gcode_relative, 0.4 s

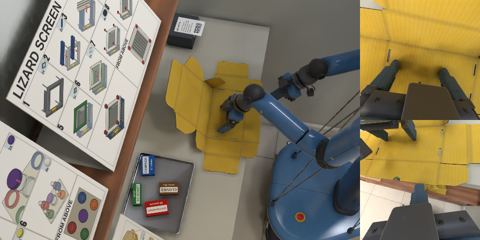R 351 -86 903, 65 32 -69, 39 -92 -6, 0. L 511 32 900, 43 3 -90, 8 -100 0, 94. Base. Camera 428 880 2506, 13 -44 -89, -97 -23 -3

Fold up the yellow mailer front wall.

T1 G91 G1 X-14.4 Y3.1 Z-6.7 A-1.8 B-3.2 C1.1 S0.1
T2 G91 G1 X-0.8 Y-0.3 Z-8.9
